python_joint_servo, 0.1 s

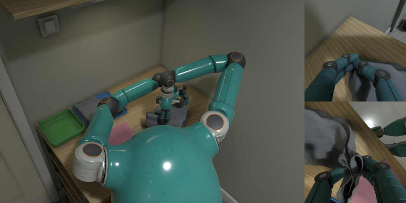R joints 130 75 -90 137 111 -76 -73, 332 -147 925, -8 2 -100, -93 36 8, 0, tips 0 -10 145, 12 4 147, -12 5 147. L joints 107 5 -64 60 -89 56 -142, 454 -327 884, -10 -67 -73, -86 43 -28, 0, tips 0 3 146, 12 -1 147, -12 -9 148. Torso joints 394. Base. Camera -436 239 1820, 68 -28 -67, -35 -94 4
right.servo_j([2.264, 1.311, -1.576, 2.387, 1.930, -1.330, -1.281])
right.gripper.move(0.000)
right.move_thumb(0.000, -0.010, 0.145)
right.move_index(0.012, 0.004, 0.147)
right.move_middle(-0.012, 0.005, 0.147)
left.servo_j([1.873, 0.079, -1.109, 1.056, -1.545, 0.974, -2.472])
left.gripper.move(0.000)
left.move_thumb(0.000, 0.003, 0.146)
left.move_index(0.012, -0.001, 0.147)
left.move_middle(-0.012, -0.009, 0.148)
torso.move(0.394)
base.move(0.000, 0.000, 0.000)

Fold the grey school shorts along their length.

right.move_thumb(0.000, 0.016, 0.131)
right.move_index(0.012, -0.016, 0.136)
right.move_middle(-0.012, -0.016, 0.136)
left.servo_j([1.889, 0.055, -1.102, 1.017, -1.538, 0.979, -2.484])
left.gripper.move(0.001)
left.move_thumb(0.000, -0.010, 0.140)
left.move_index(0.012, 0.009, 0.143)
left.move_middle(-0.012, 0.004, 0.143)
